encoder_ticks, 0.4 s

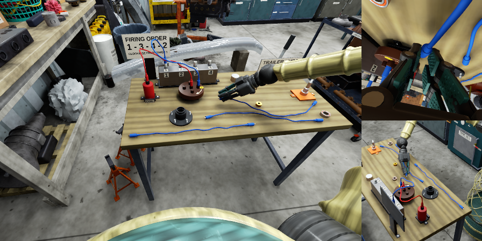R joints 143 62 8 102 -6 -31 82, 737 -447 75, 41 63 -66, -88 47 -10, 15. Torso joints 569. Base. Camera 127 -29 619, 66 -20 -72, -29 -96 0
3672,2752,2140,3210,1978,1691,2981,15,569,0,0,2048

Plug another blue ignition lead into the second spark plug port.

3782,2612,2040,3294,1911,1806,3002,0,569,0,0,2048
